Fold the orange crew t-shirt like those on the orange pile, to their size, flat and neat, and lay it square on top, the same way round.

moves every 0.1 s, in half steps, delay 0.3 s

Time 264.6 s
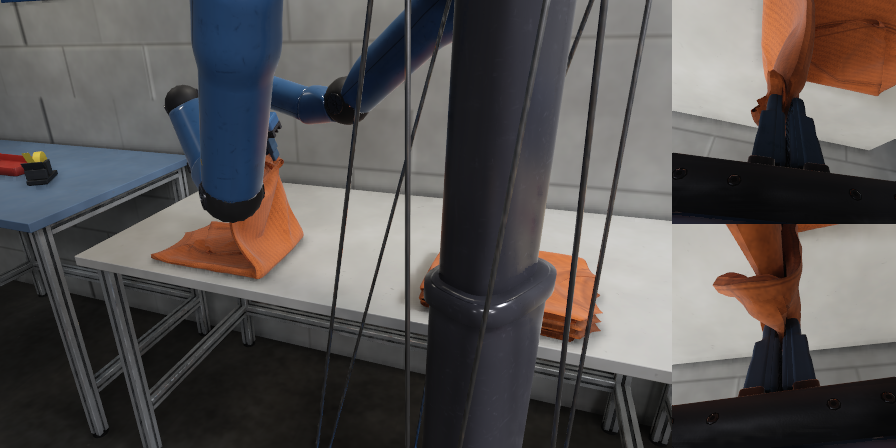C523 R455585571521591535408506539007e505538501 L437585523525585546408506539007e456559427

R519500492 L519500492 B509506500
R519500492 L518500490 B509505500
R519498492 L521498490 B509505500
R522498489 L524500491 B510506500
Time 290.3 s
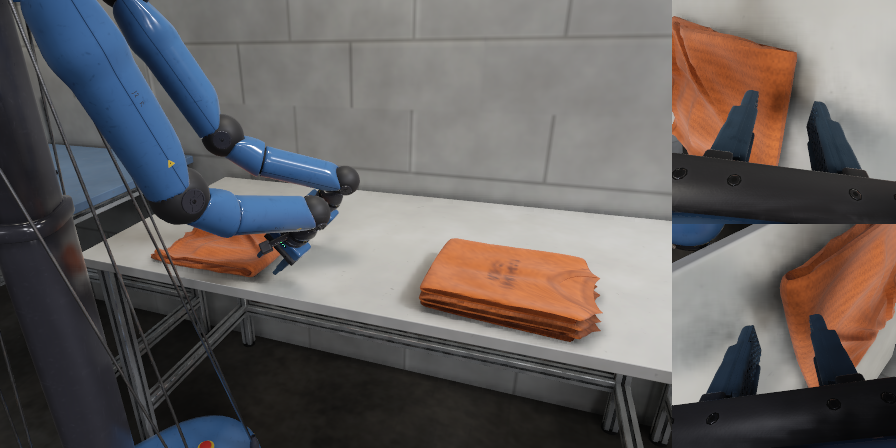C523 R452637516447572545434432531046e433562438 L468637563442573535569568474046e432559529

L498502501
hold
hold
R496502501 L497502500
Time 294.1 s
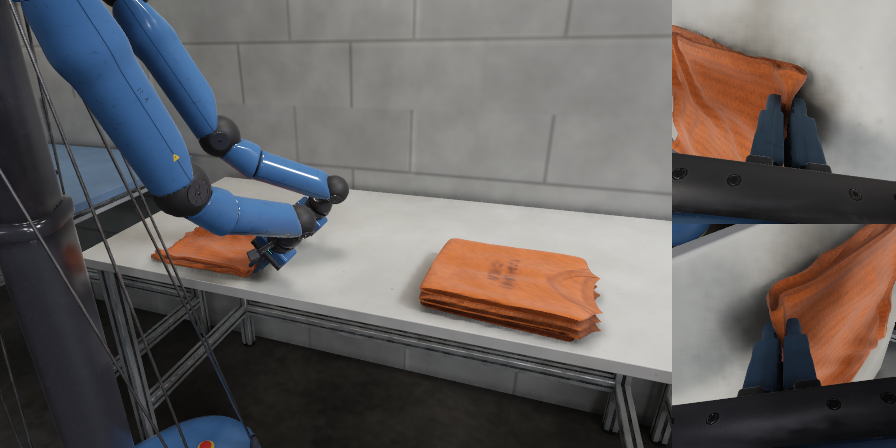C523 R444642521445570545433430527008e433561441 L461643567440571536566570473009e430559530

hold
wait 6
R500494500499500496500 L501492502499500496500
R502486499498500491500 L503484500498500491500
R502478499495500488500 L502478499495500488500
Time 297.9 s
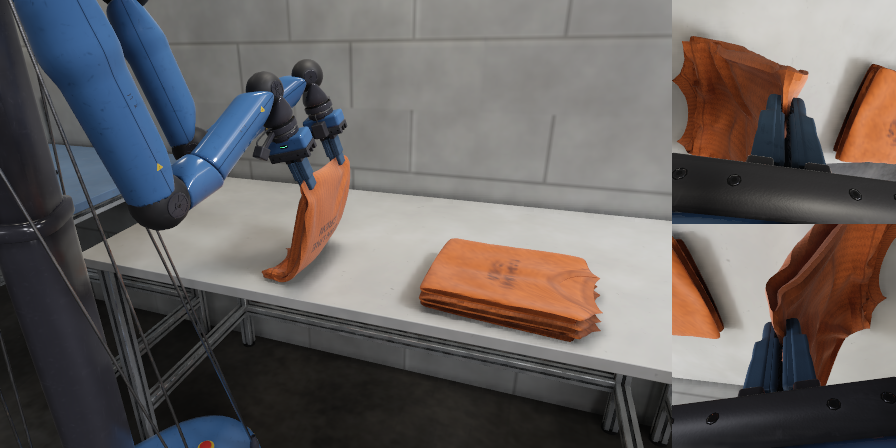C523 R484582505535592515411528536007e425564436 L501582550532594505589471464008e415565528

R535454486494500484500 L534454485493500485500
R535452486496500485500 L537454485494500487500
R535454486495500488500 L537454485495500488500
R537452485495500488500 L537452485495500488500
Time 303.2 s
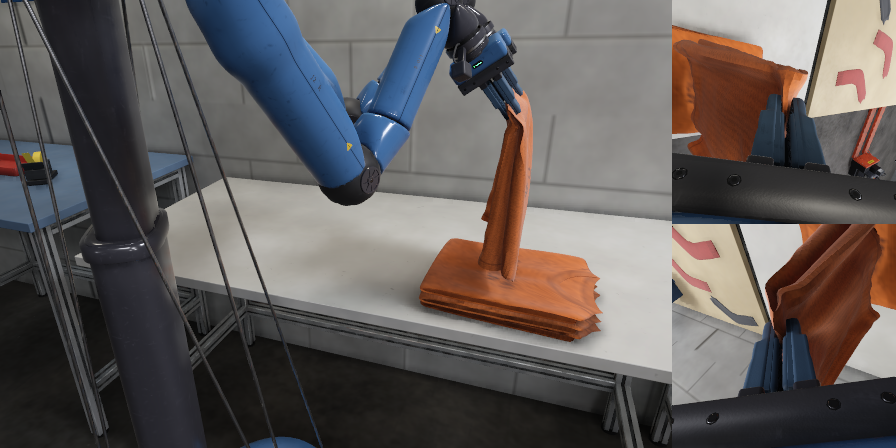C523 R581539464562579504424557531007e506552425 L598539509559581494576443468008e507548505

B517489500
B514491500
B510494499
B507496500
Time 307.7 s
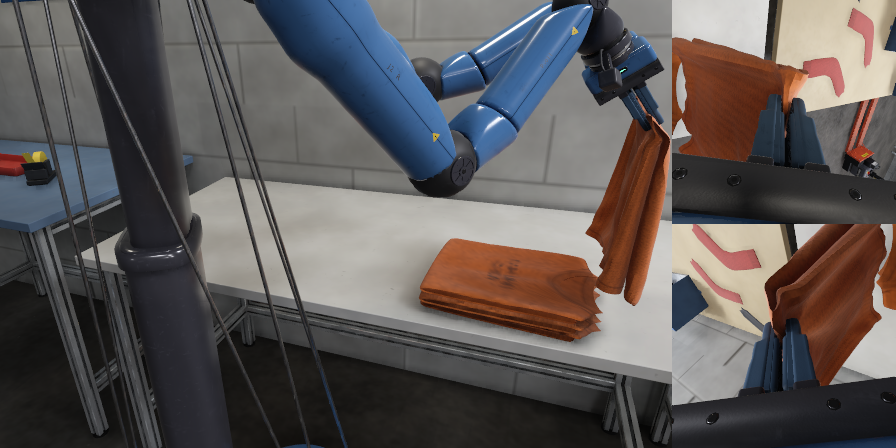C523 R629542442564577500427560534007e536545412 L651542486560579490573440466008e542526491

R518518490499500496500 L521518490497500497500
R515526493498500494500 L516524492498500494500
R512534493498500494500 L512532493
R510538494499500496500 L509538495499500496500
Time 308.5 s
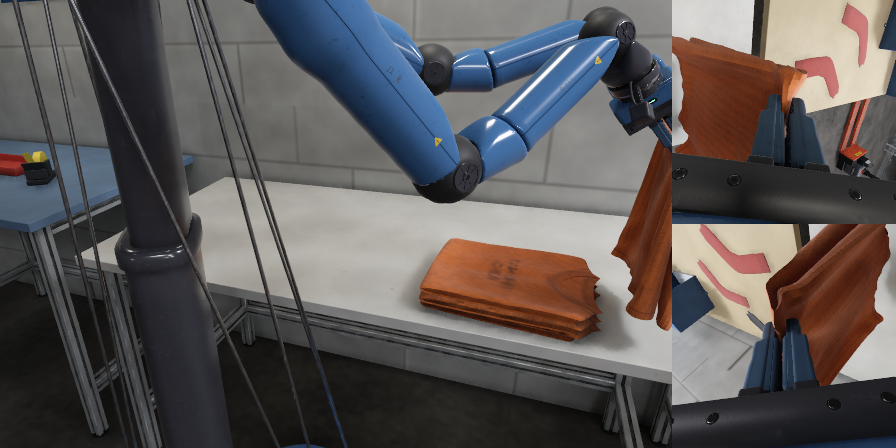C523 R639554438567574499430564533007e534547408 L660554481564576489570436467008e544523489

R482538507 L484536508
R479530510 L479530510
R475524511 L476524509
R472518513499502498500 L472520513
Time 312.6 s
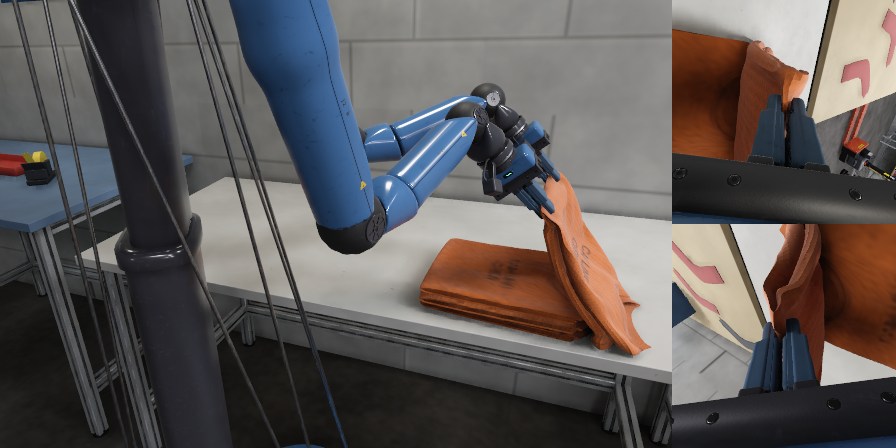C523 R595586458569572494433567531007e502563405 L617586502566574485567433468008e501560497

R476520512499500498500 L475520511
R476520509 L476520509500500497500
R475520511499500498500 L478522511
R476520512500500497500 L476520512499500498500
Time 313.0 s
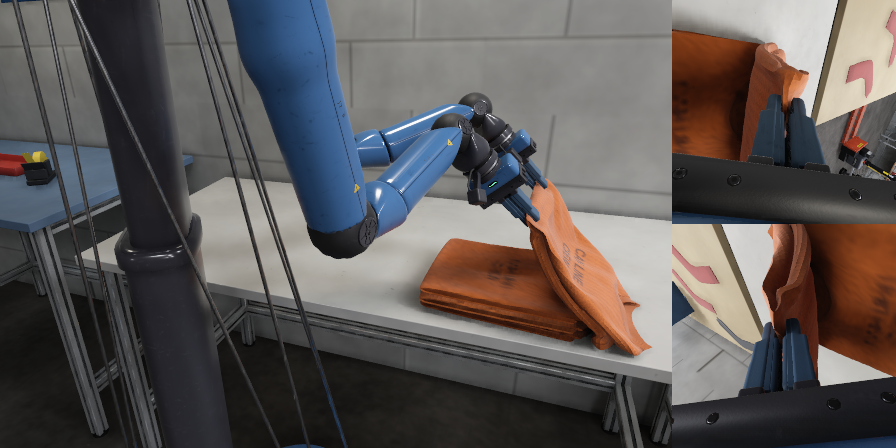C523 R590590461570571494434568531007e499564404 L611590504566573484567432469008e495562497

R479518510500500497500 L479518510
R482516507499500498500 L482516507499500498500
R485512507 L485512507
R488508505 L490508506
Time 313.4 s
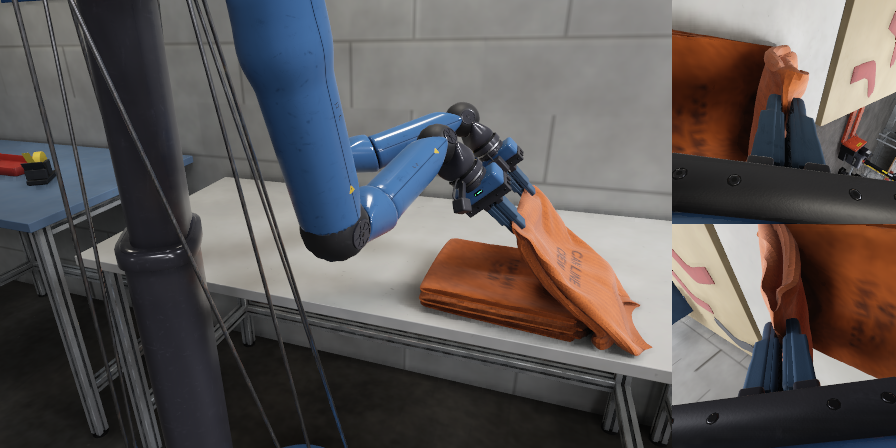C523 R585595463571570493435569531007e496565403 L607595507567572484566431469008e490564497

R494504502
L497502500
hold
hold
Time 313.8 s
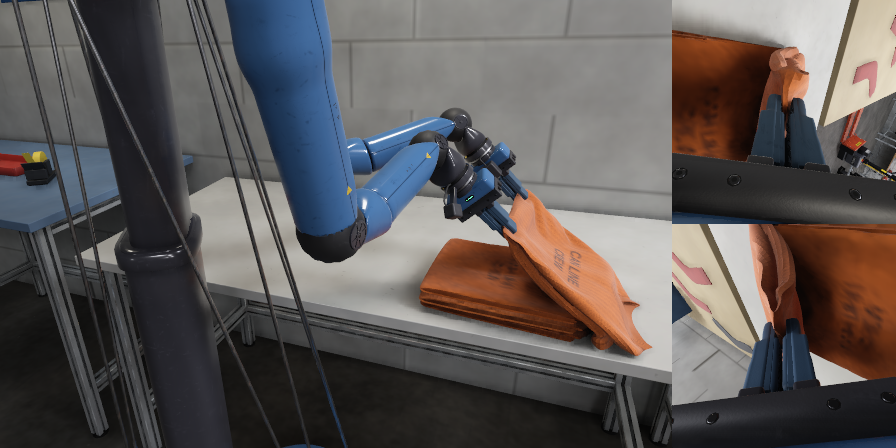C523 R582597464571570493435569531007e495565403 L604597508568572483566431469008e488565497

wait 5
R502500499 L502498499
R503500497 L503498497 B498501500
R505498496 L506500498 B497502500
R507498496 L507498496 B496503500
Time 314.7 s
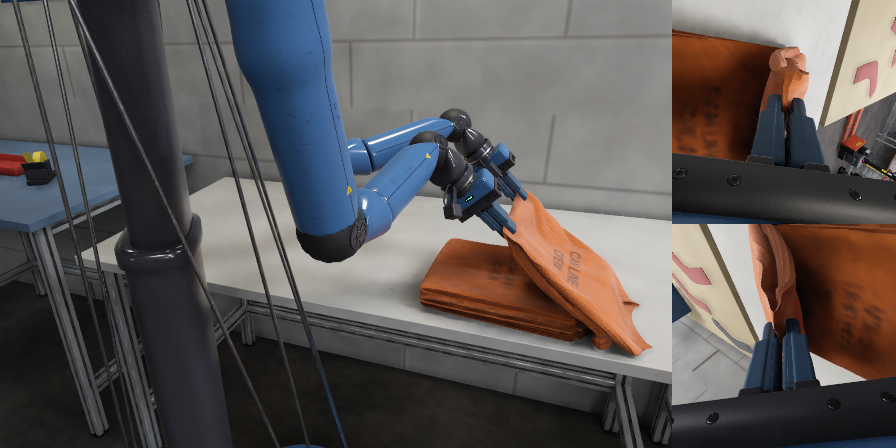C523 R582597464571570493435569531007e495565403 L604597508568572483566431469008e488565497

R510498497 L509498495 B495503500
R513498494 L512498495 B493504500
R515498493 L516498494 B492505500
R516498492 L518498493 B491505500
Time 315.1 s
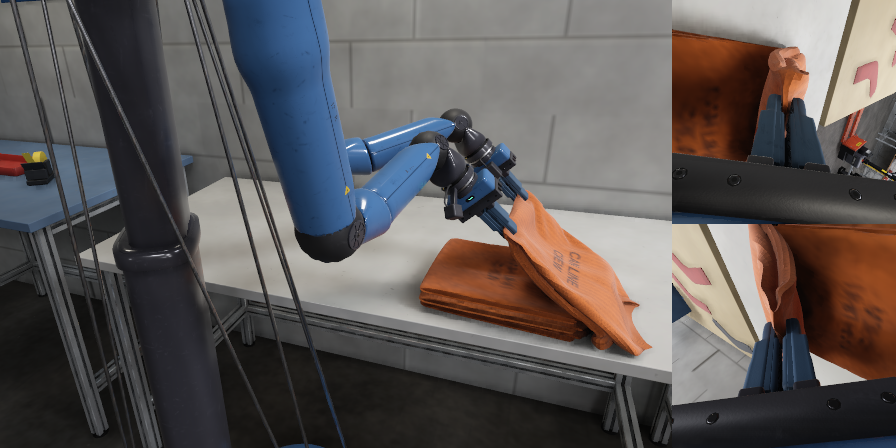C523 R583597464571570493435569531007e494565404 L605597508568572483566431469008e487564498

R519498492 L519500492 B490506500
R521498490 L521498490 B489507500
R522498489 L524496491500500497500 B489507500
R525498489 L524500491 B488507500
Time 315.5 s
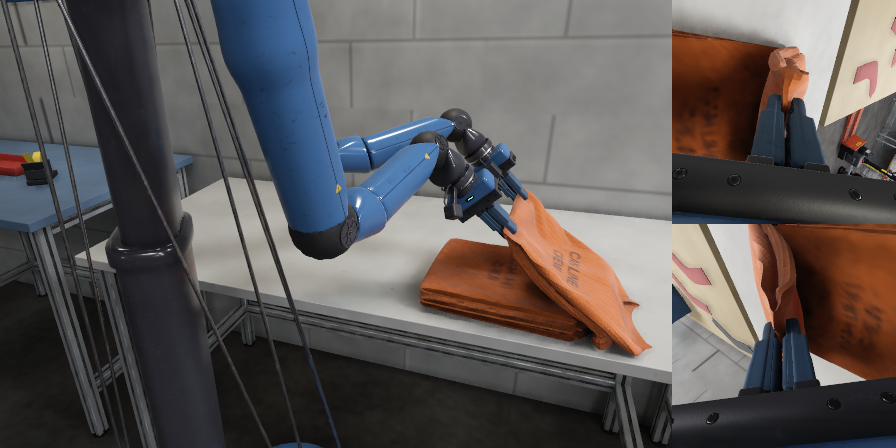C523 R583597464571570493435569531007e491564406 L604597508568572483566431469008e487563500

R528498490 L527498488 B487508500
R527500488 L528498487 B487508500
R527500488 L527498488 B487508500
R528498487 L527498488 B486508500
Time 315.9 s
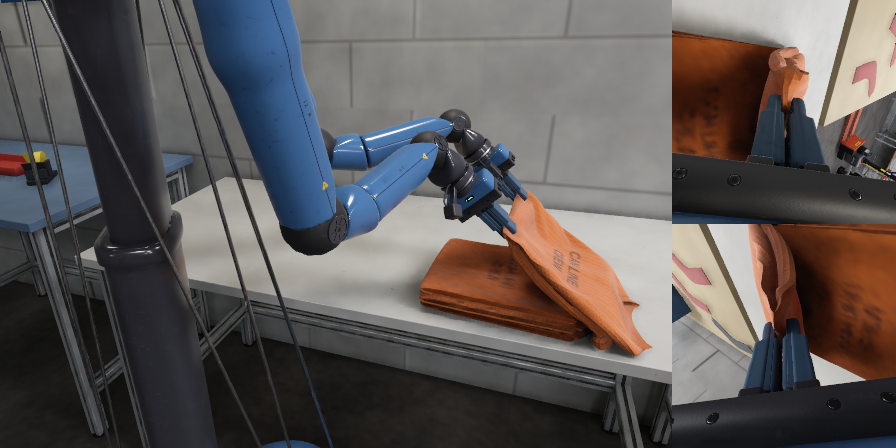C523 R583597464571570493435569531007e488564409 L604597508568571483565430469008e486561502

R528498487 L529498488500500500500 B486509500
R527498488 L527500488 B486509500
R528498490 L527498488 B486508500
R527498488 L526498491 B487508500
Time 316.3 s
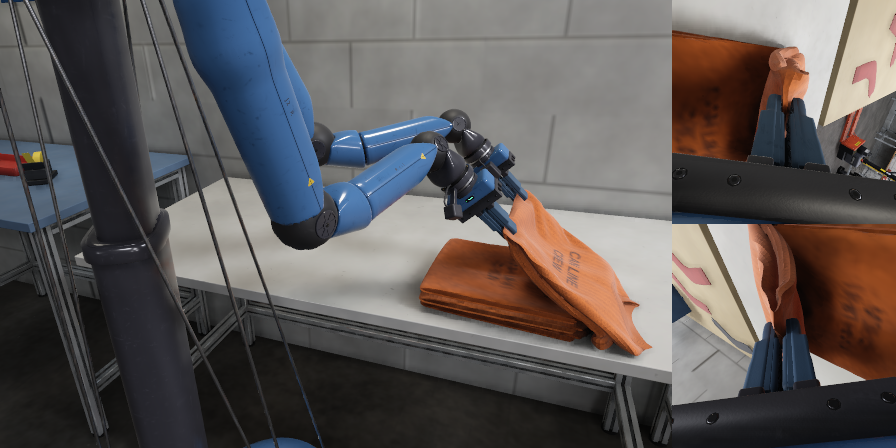C523 R582597464571570493435569531007e484563412 L604597508568571483565430469008e485559505

R527498488 L527498488 B488508500
R525500489 L527500488 B488507500
R524500491 L524498491 B488507500
R522498489 L521498490 B489507500
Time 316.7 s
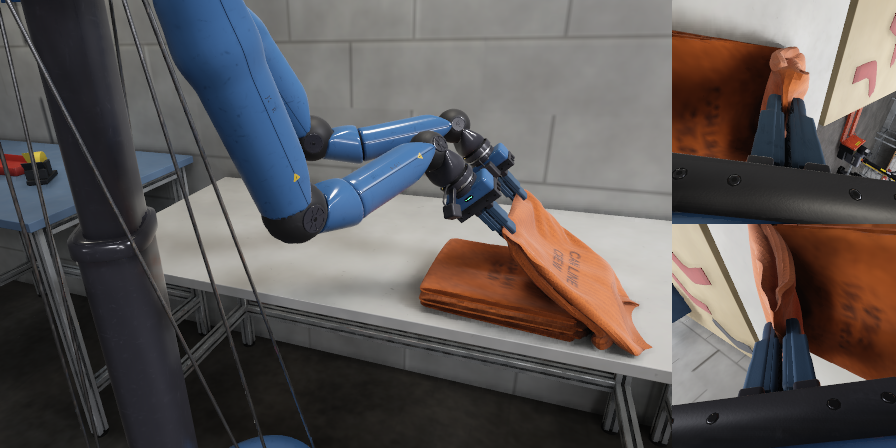C523 R582597464571570493435569531007e481562416 L604597508568571483565431469008e485556507

R518496490 L519498492 B490506500
R515498493 L518498493 B492505500
R515500493 L515500493 B493505500
R515500493 L513500494 B493504500
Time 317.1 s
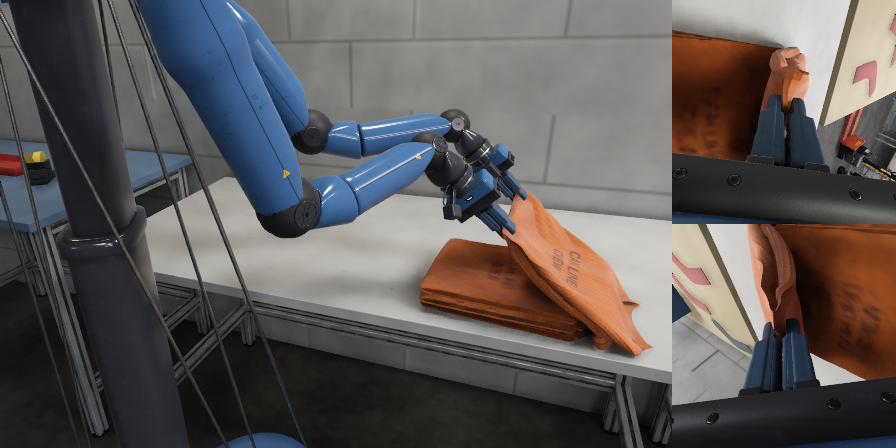C523 R582597464571570493435569531007e478561418 L604597508568571483565431469008e484553509

R512500495 L512498495 B494503500
R507498496 L507498496 B496502500
R506496498 L503498497 B498502500
L502498499
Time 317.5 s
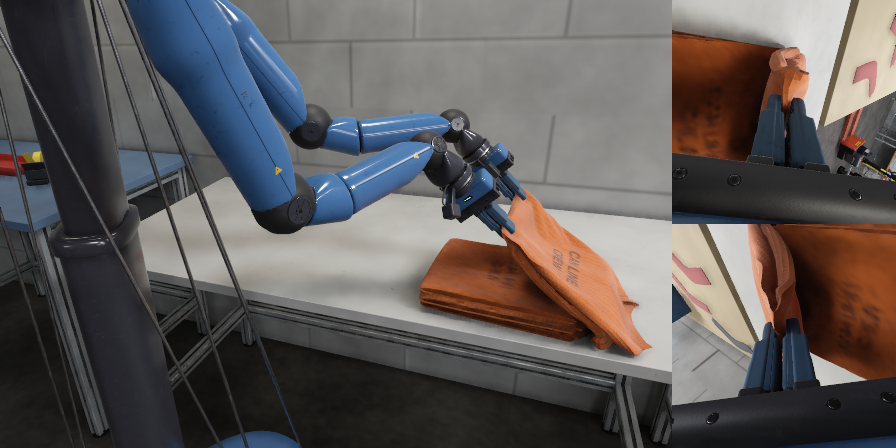C523 R582597464571570493435569531007e477561420 L604597508568571483565431469008e484551510

hold
hold
R499500498
L499498498
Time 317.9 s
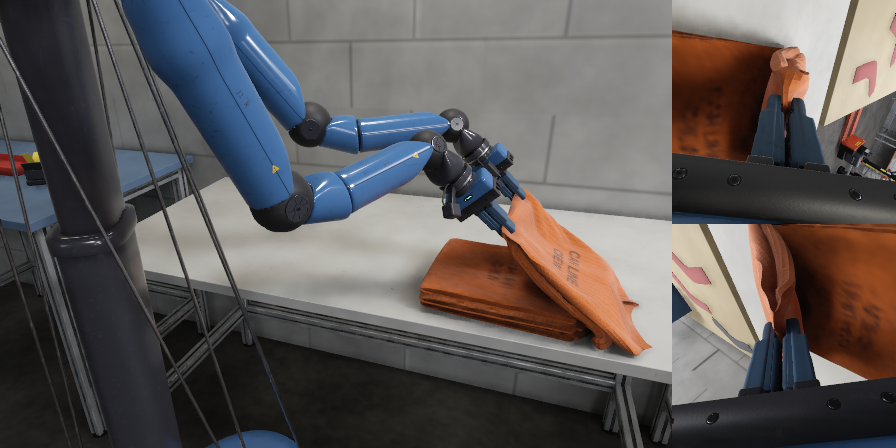C523 R582597465571570493435569531007e477560420 L604597508568571483565431469008e484550510

hold
hold
hold
hold
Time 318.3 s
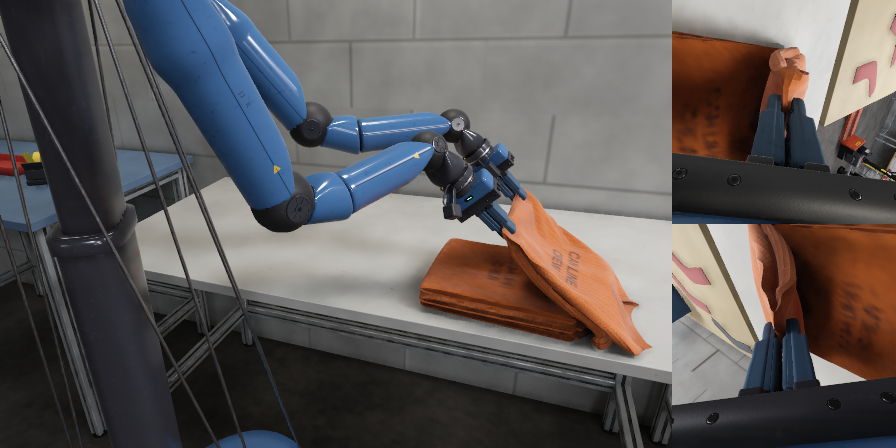C523 R582597464571570493435569531007e477560420 L604597508568571483565431469008e484550510

hold
R497502500 L497502500
R493506501499500498500 L496506501
R490508503 L490508503499500498500
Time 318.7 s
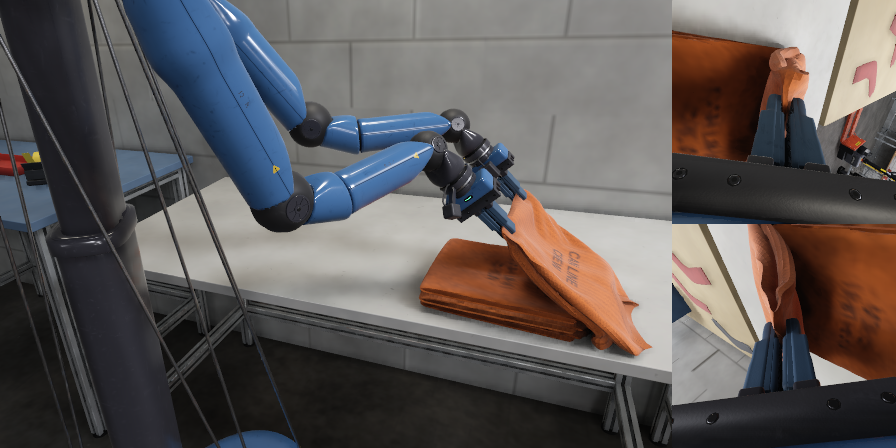C523 R582597464571570493435569531007e477560420 L604597508568571483565431469008e484550510

R488510505500500497500 L487510506
R485512507 L487512506
R484514508499500498500 L485514507499500498500
R482514507497500497500 L484514508497502497500
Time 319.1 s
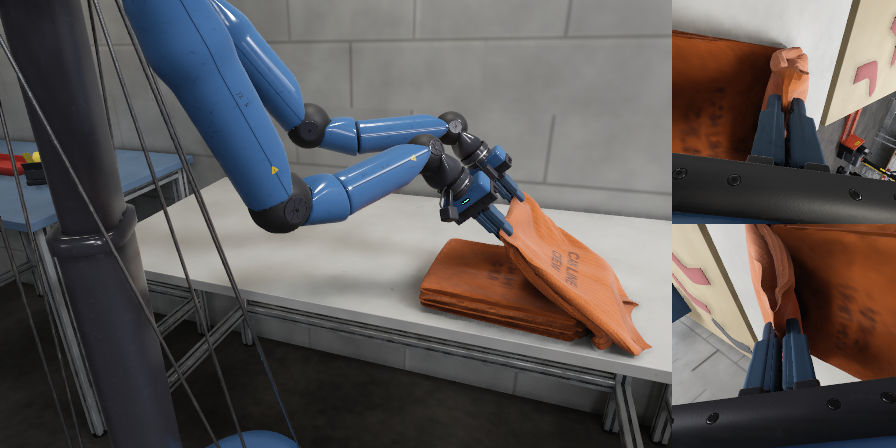C523 R580599465572569493435570531007e475561420 L602599509568571483565430470008e482552511

R481516508 L481516508
R481516508499500498500 L479518510499500498500
R481516508499502498500 L481516508
R481516508497502497500 L481516508499500498500
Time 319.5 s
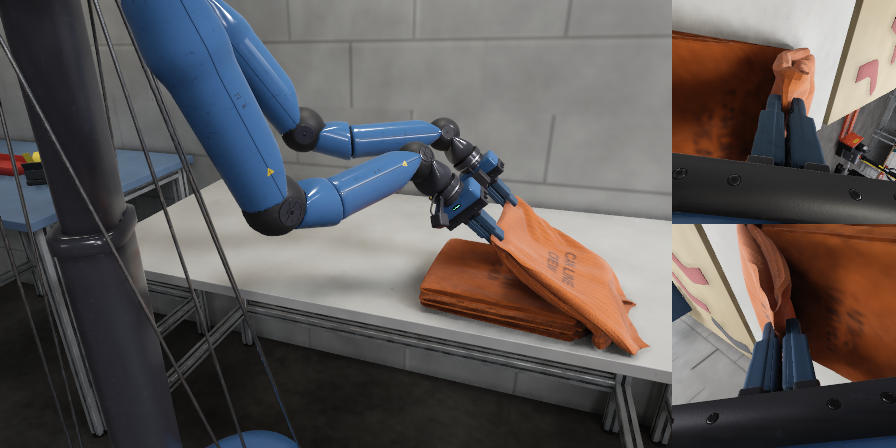C523 R577603467573568492436571530007e473562420 L599603510569570482564429470008e479554511

R481516508 L481516508497500497500
R481516508499500498500 L481516508
R479516510497500497500 L479516510499500498500
R479516510 L481514511499500496500
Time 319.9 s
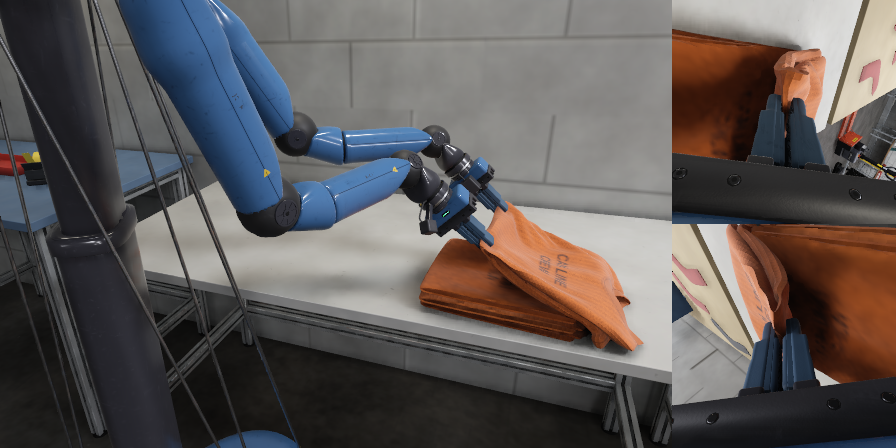C523 R573607469573567491438572530007e471562420 L595607512570569481562428471008e475556512

R481516508500500497500 L481516508
R479516510500500497500 L481516508499502498500
R481514508497500497500 L481516508499502498500
R481514508 L479516510497500497500
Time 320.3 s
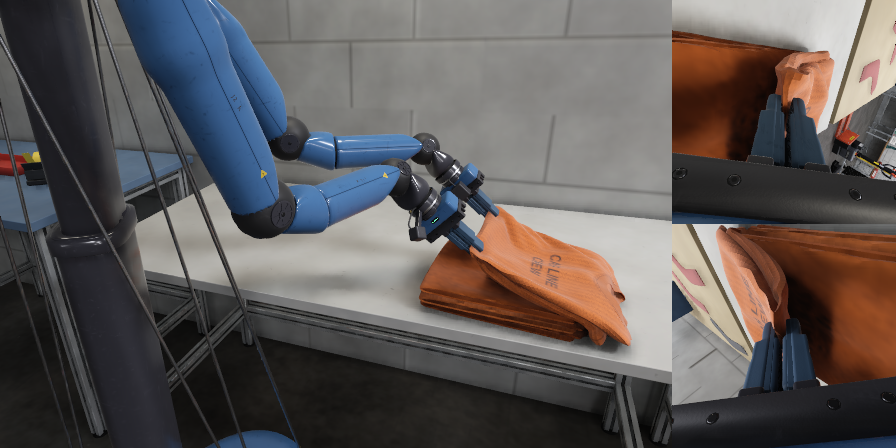C523 R568611471574566490439574529007e469563420 L590611514572567480561426471008e470558512

R479516510499500498500 L481514508
R479516510497500497500 L481516508499500498500
R481516508 L479516510497500497500
R481514508500502497500 L479514510
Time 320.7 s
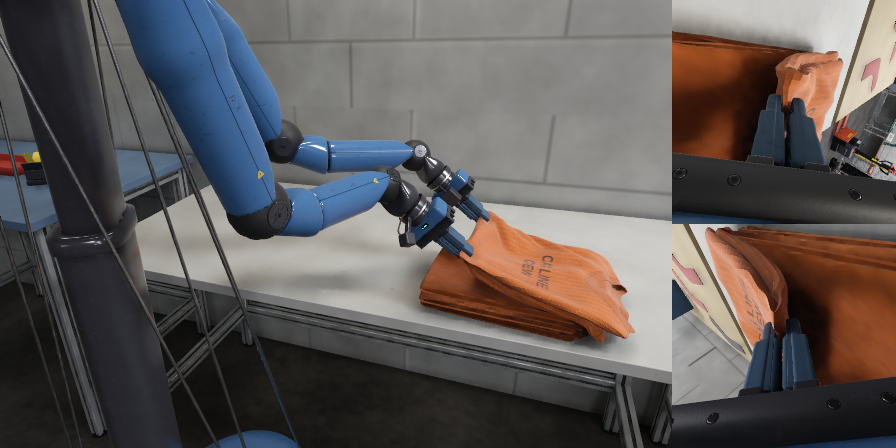C523 R564614473575565489440575528007e467563420 L586614516572566479560425472008e467560513

R479516510499502496500 L479514510499502498500
R479516510497500497500 L481516508497502497500
R481514508497500497500 L482516510
R482512510 L482514510499500498500
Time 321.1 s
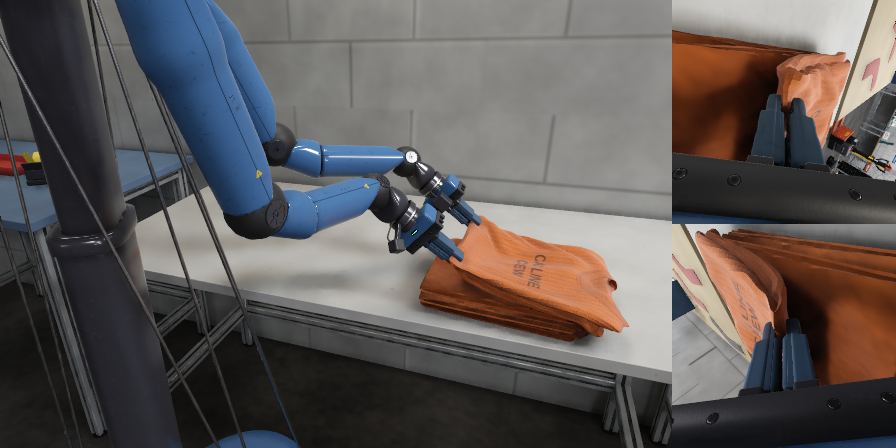C523 R560618475577563488442577528007e466563421 L582618518573564478558424472008e463562513

R484512508499500498500 L481512508500500497500
R485512507499500498500 L484512506499500496500
R485510507499500498500 L487510506
R488506505499502498500 L490508506
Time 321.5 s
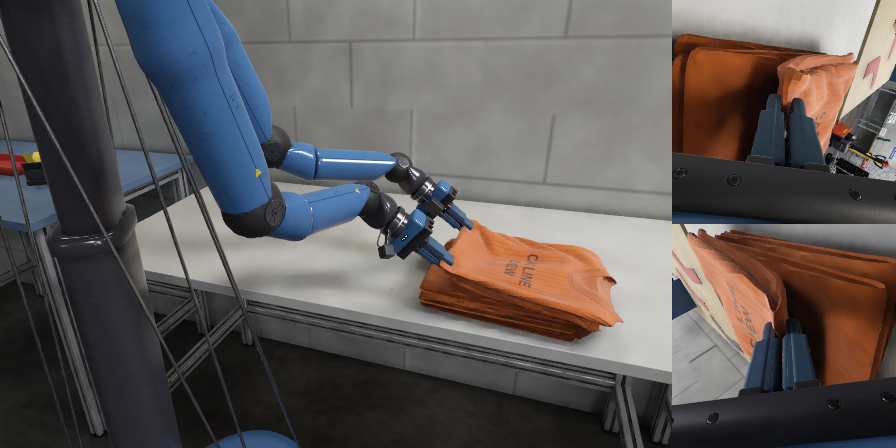C523 R556621477578561487443578527007e465563422 L578621520574563477557422473008e460563513

R493504504 L493504504
R496504501 L496502501
hold
hold
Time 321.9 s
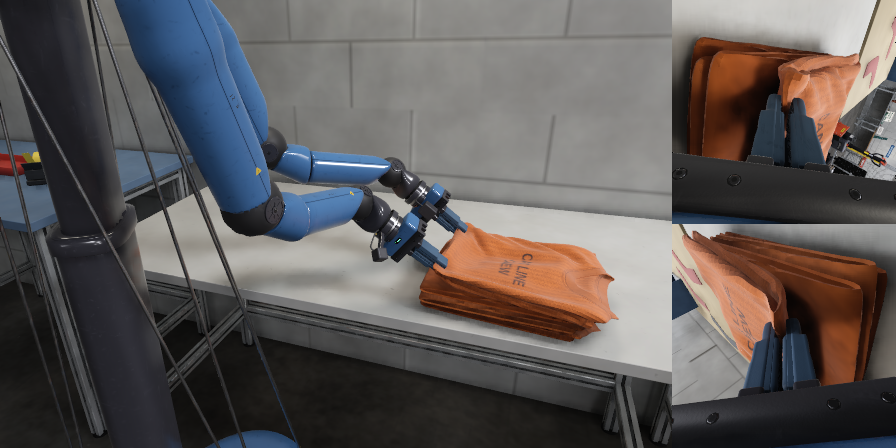C523 R553623478578561486444579527007e465563423 L575623522575562476556421474008e458563513

hold
R497500503499500498500 L497500500499502498500
R494502502 L494502502
R494504502497500497500 L493504504499500498500
R493506504 L493506504497500497500
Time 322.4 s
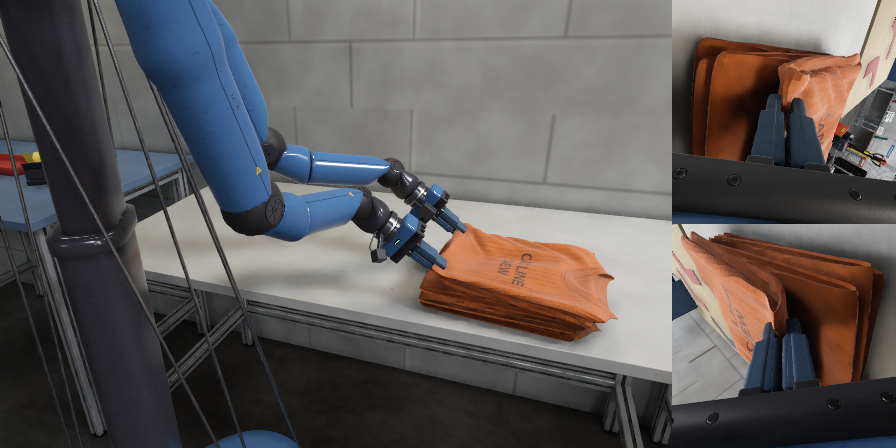C523 R553623478578561486444579526007e465563424 L575623521575561476556421474008e458563513

R491504505499502496500 L491506505497502497500
R490504503 L491506505
R490506503499500498500 L490506503499500498500
R490506503497500500500 L488506505497500497500
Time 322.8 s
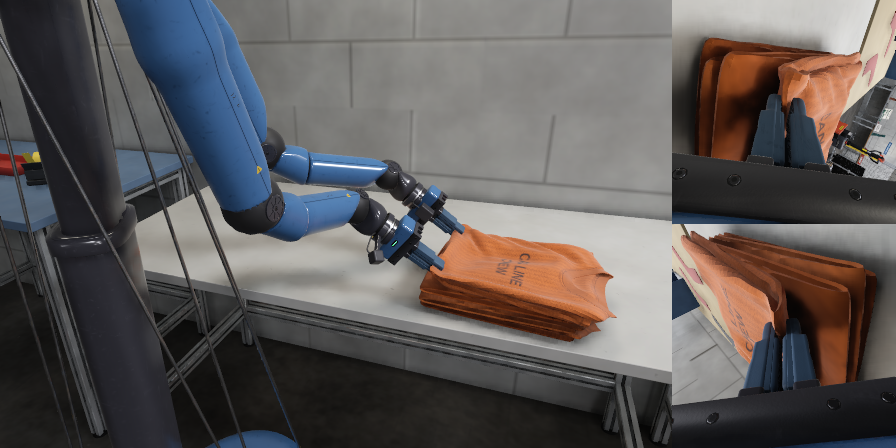C523 R552625479579559485446580525007e465562425 L574625522576560475554420474008e457563514

R490504506497502500500 L488504505
R490504506499502498500 L488504505
R488504505497502497500 L490504506499500498500
R490502503 L491502505
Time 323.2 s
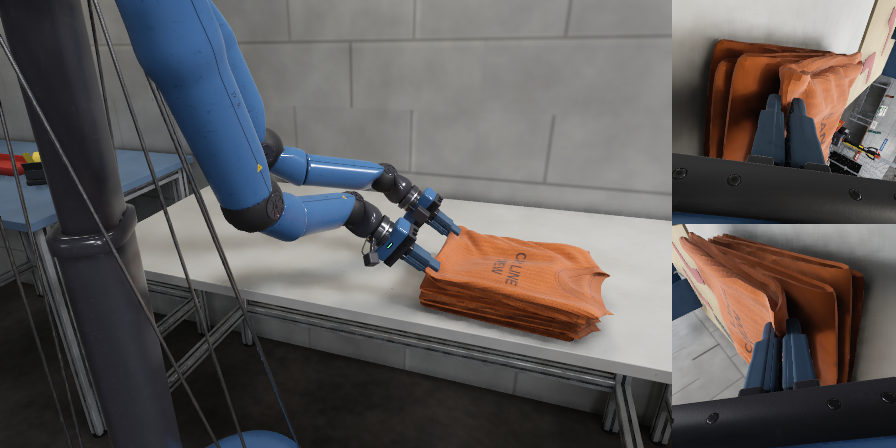C523 R550626479580558483447581525007e465562426 L572626523577558473553419475008e455564514

R493500504 L493502504
R493502504 L494500502
L496500501
hold
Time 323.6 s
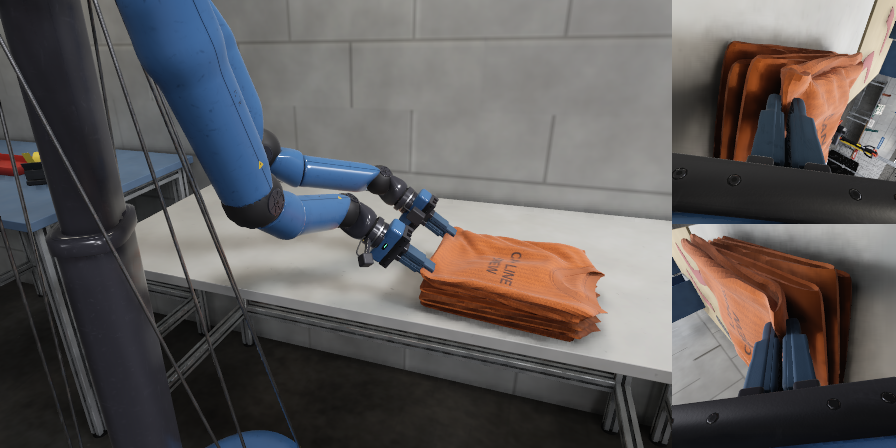C523 R548627481580557482448582524007e464561428 L569627524577557473552418476008e454564514

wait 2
R502496499500500500509 L502496499500500500508
R503492497500500500518 L503492497500500500517
R505490496 L503490497
R506490498499500498525 L503492497500500500524
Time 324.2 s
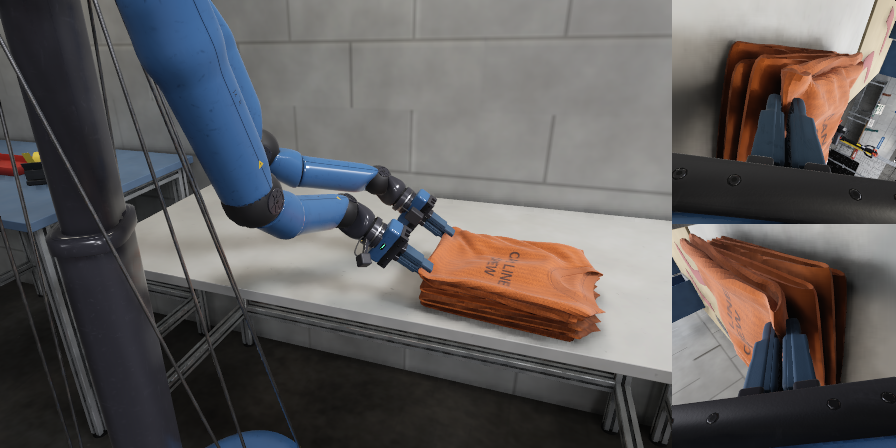C523 R547627481580557482448582524007e464561428 L569627525577557473552418476008e454564514

R505492496 L506492498
R503492497 L504492499
R498496501 L498496501
R493498504 L491500502
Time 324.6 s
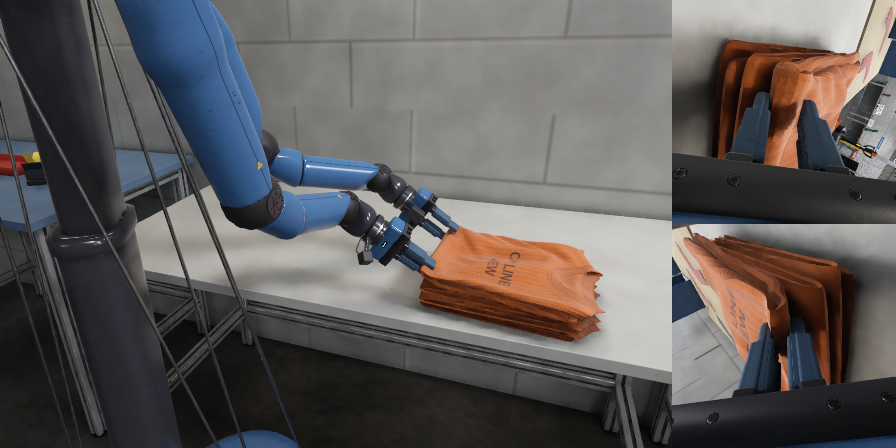C523 R548625480580556482448582524027e464562427 L570625524577558473552418476032e454564514

R485500507 L484500506
R479502510 L479502510
R478502511 L478502511
R475502511 L478500511
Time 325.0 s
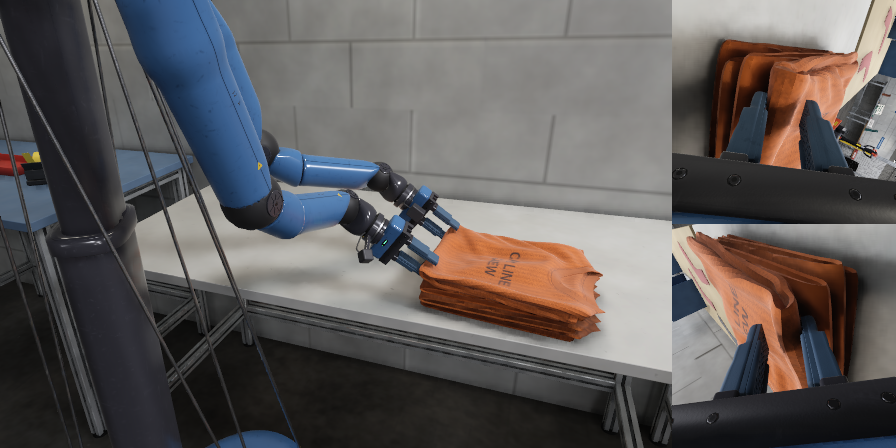C523 R547625481580556481448582524032e464562427 L569625524577558473552418476032e452565513

R473500512 L475500511
R476498512501502502500 L473498512
R481494508504502507500 L479494510502502506500
R484486506507500515500 L484488506506502513500
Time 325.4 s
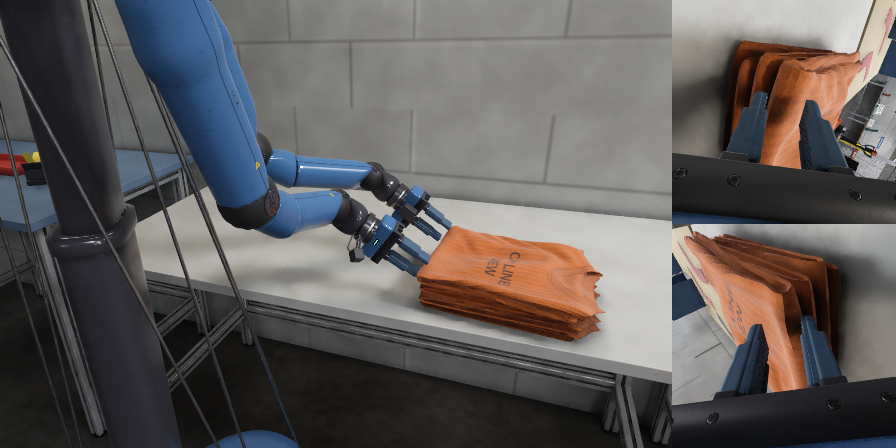C523 R542625483581556481448582524032e462562428 L564625527577557473552418476032e448566513

R487478503510500521500 L488478505511500519500
R490472503511500522500 L491470502512500524500
R493464504513500525500 L494462502512500527500
R496458501513500528500 L497458503513500528500
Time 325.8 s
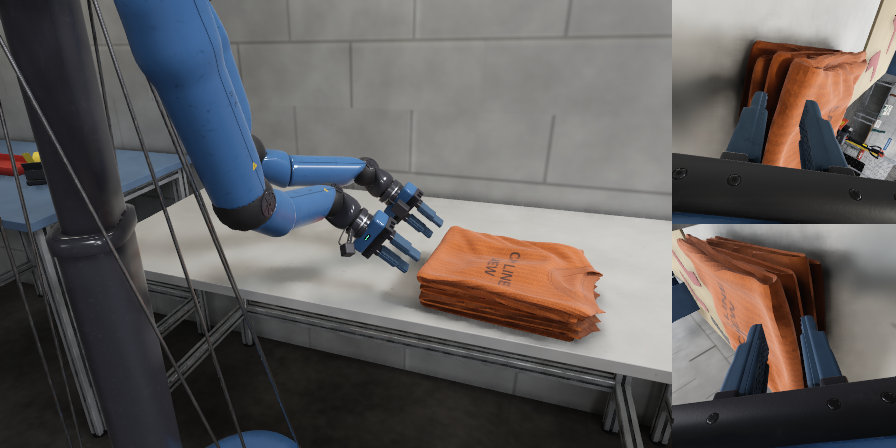C523 R538623485576563483442577527032e461563425 L559623529573563474557423473032e446566512

R501452502512500527500 L500454503512498527500
R504450499511500525500 L503450500511498525500
R506454498511500522500 L507454496511500522500
R507462496510500518500 L509460495510502521500
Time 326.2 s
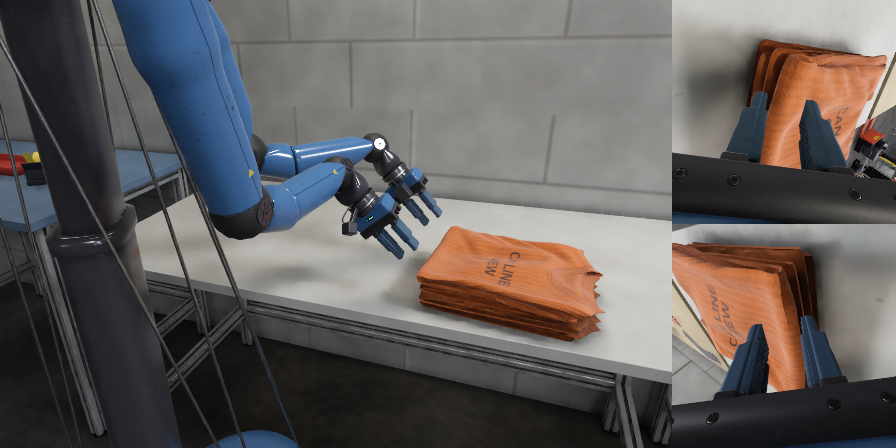C523 R536614486561578490428561534032e461564422 L558614529559579482572439466032e450565512

R507470496507500515500 L507470496508502516500
R506478498503500510500 L506478498506500510500
R503490500501500504500
hold
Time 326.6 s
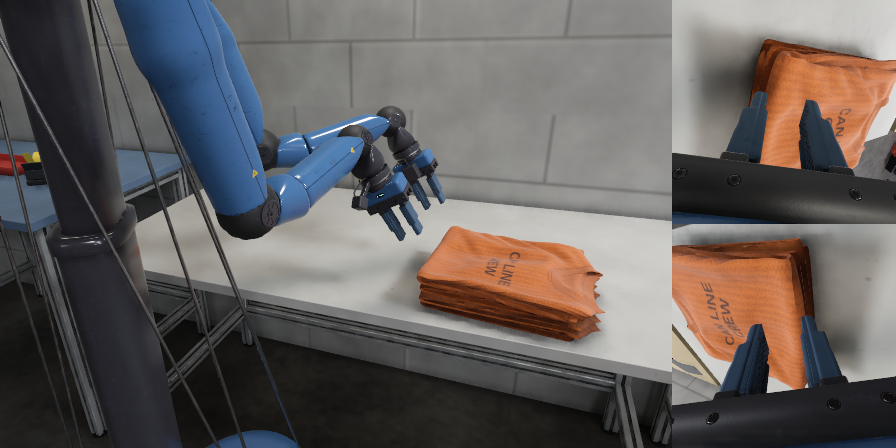C523 R538605485548588497419546538032e464563422 L560605529545589489580454462032e458563513

L497500500
hold
R499498498
R499500490501500502500 L500494497503502500500
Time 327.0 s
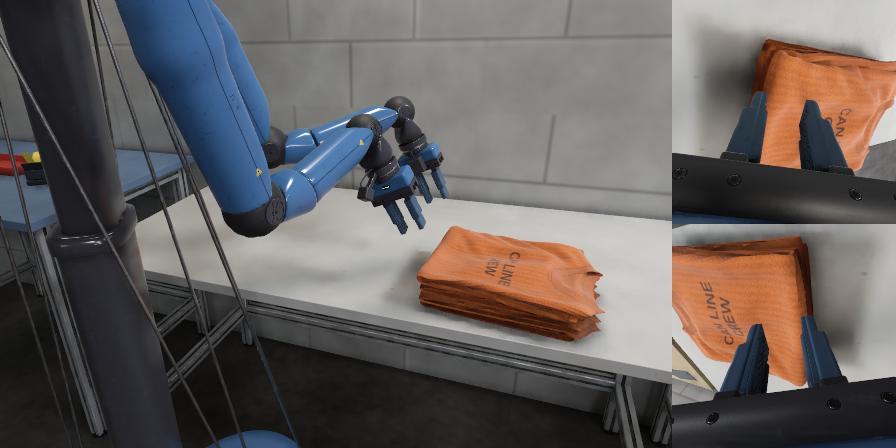C523 R538603485545589498418542538032e465563422 L560603529542590490582458461032e459563513

R497500481503500503507 L503488495506502500507
R495500473504498502500 L505480491507502499500
R496500467505498503514 L504474486510502499514
R495500460505498506500 L503472487512502498500
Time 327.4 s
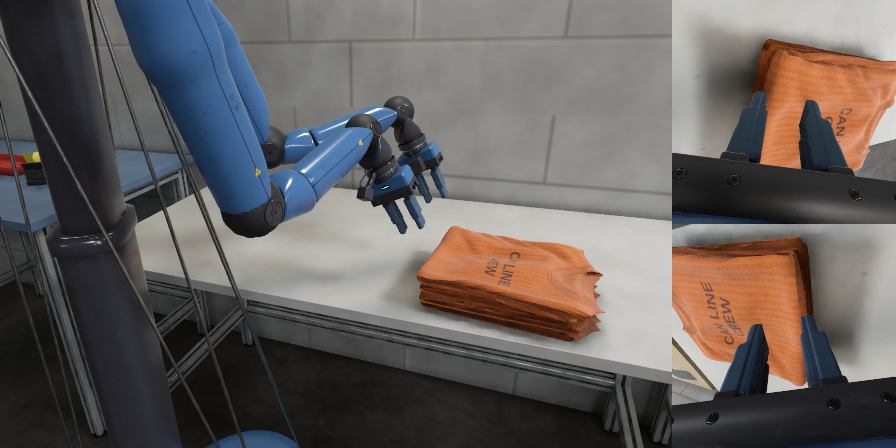C523 R538603484544590498418542538032e464563421 L560602528542590491582458460032e460563513

R494500455505498506521 L503470487512504498514
R494502450505496506500 L503470487512504498500
R495502447507496505506 L504470486512502498507
R493502445508496506500 L501470486512502498500
